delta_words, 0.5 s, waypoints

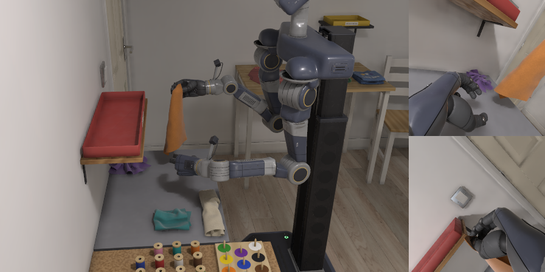R -116 600 1616, -65 5 -76, -76 1 65, 0, tips 15 45 122, 23 54 125, 5 50 123, -10 43 56, -22 42 51. L -72 815 1434, -7 46 88, 99 14 1, 38, tips 15 -21 125, 24 -73 126, 7 -73 126, -10 -40 66, -21 -39 60. Base. Camera 942, 0 44 90, 100 0 0

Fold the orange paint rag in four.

R left 3 up 1 away 7 tipaway 1 cw 15t503520491i498487494m500490494r500500500l500500500 L right 0 open 1t500499500i500501500m500500500r500500499l500500500 B500500500
